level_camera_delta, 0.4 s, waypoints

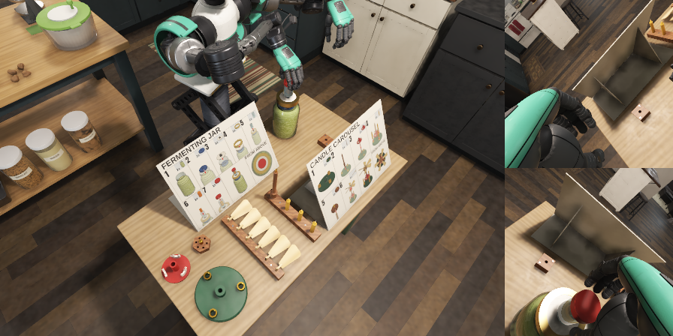R 136 761 928, -1 100 -1, 69 0 -73, 57, tips 15 12 124, 21 84 126, 3 84 126, -12 81 122, -27 83 110. L 288 657 1014, 0 100 0, -47 0 88, 29, tips 15 -25 124, 21 -68 125, 4 -69 125, -12 -69 121, -27 -71 109. Base. Camera 1040, -1 82 57, 100 1 0

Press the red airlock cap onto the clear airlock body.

R499473497500496500521t500487500i500510499m501511499r500514500l500512497 L500500500500500500501t500500500i500500500m501499500r500500500l500500500 B500500500
